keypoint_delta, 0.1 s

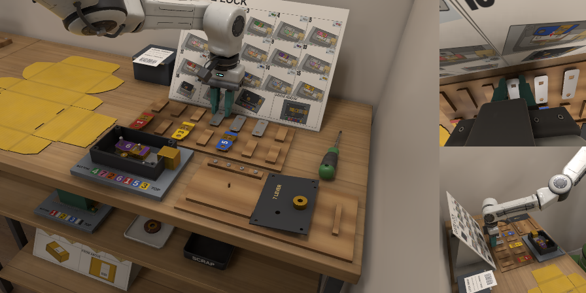R 24 492 820, 0 100 0, 94 0 -35, 25. Base. Camera 1368, 2 60 80, 100 -4 0

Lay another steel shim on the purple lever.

R499498500523501491476501508 B500500500
